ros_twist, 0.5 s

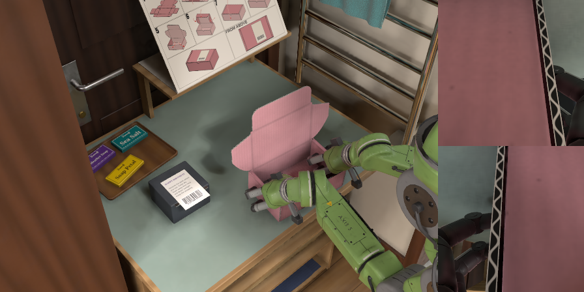R 537 -60 24, 70 -7 -71, 7 100 -3, 9, tips 18 -13 129, 18 13 127, -18 11 128, -18 -13 130. L 554 145 24, 70 -2 -71, 7 100 3, 9, tips 19 18 128, 18 -7 127, -18 -7 127, -18 17 131. Base. Camera -138 783 1140, 57 -42 -71, -62 -78 -4

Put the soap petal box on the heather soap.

right_twist: {linear: {x: 0.000, y: -0.001, z: 0.091}, angular: {x: 0.12, y: 0.00, z: 0.00}}
right_gripper: {position: 0.023}
right_thumb: {thumb_x: 0.000, thumb_y: -0.009, thumb_z: 0.001}
right_index: {index_x: 0.000, index_y: 0.014, index_z: 0.005}
right_middle: {middle_x: 0.000, middle_y: 0.017, middle_z: 0.004}
right_ring: {ring_x: 0.000, ring_y: -0.012, ring_z: 0.001}
left_twist: {linear: {x: -0.001, y: 0.002, z: 0.091}, angular: {x: -0.13, y: 0.01, z: 0.00}}
left_gripper: {position: 0.024}
left_thumb: {thumb_x: 0.000, thumb_y: 0.005, thumb_z: 0.004}
left_index: {index_x: 0.000, index_y: -0.027, index_z: 0.007}
left_middle: {middle_x: 0.000, middle_y: -0.019, middle_z: 0.006}
left_ring: {ring_x: 0.000, ring_y: 0.006, ring_z: 0.001}
cmd_vel: {linear: {x: 0.000, y: 0.000}, angular: {z: 0.000}}
